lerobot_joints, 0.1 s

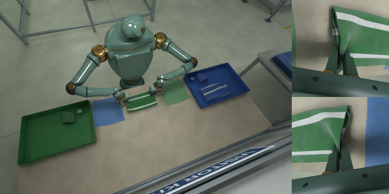R joints 88 52 -94 127 104 -82 99, 389 -144 70, -1 27 -96, -1 -96 -27, 6. L joints 87 42 -93 124 101 -84 106, 392 88 70, 0 -27 -96, -2 -96 27, 12. Torso joints 277. Base. Camera 879 -190 1094, -42 19 -89, 33 94 4
{"right_j1.pos": 88.0, "right_j2.pos": 52.0, "right_j3.pos": -93.8, "right_j4.pos": 126.8, "right_j5.pos": 103.9, "right_j6.pos": -81.6, "right_j7.pos": 98.5, "right_grip.pos": 5, "left_j1.pos": 86.8, "left_j2.pos": 41.5, "left_j3.pos": -92.5, "left_j4.pos": 124.0, "left_j5.pos": 101.3, "left_j6.pos": -83.6, "left_j7.pos": 106.0, "left_grip.pos": 11, "t1.pos": 277.1, "forward.pos": 0.0, "left.pos": 0.0, "turn_left.pos": 0.0}

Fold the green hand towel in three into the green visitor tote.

{"right_j1.pos": 89.3, "right_j2.pos": 51.3, "right_j3.pos": -93.9, "right_j4.pos": 126.3, "right_j5.pos": 105.6, "right_j6.pos": -83.0, "right_j7.pos": 99.3, "right_grip.pos": 3, "left_j1.pos": 88.2, "left_j2.pos": 40.7, "left_j3.pos": -92.6, "left_j4.pos": 123.2, "left_j5.pos": 103.5, "left_j6.pos": -84.9, "left_j7.pos": 106.4, "left_grip.pos": 7, "t1.pos": 277.0, "forward.pos": 0.0, "left.pos": -0.1, "turn_left.pos": 0.0}
